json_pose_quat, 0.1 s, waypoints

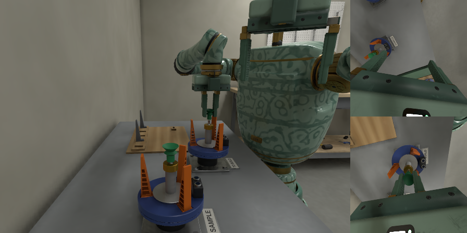R 456 64 180, 0 0 -100, -93 36 0, 22. L 525 354 313, 0 0 -100, -48 88 0, 110. Base. Camera 854 599 330, -44 -86 -24, -89 46 0
{"right": {"position": [0.456, 0.064, 0.180], "rotation": [0.000, -0.566, 0.825, -0.001], "gripper": 0.022}, "left": {"position": [0.525, 0.354, 0.313], "rotation": [0.000, 0.247, -0.969, -0.002], "gripper": 0.110}, "base": [0.000, 0.000, 0.000]}

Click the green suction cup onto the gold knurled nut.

{"right": {"position": [0.456, 0.064, 0.160], "rotation": [0.001, -0.566, 0.824, -0.001], "gripper": 0.000}, "left": {"rotation": [0.001, 0.246, -0.969, -0.001]}}
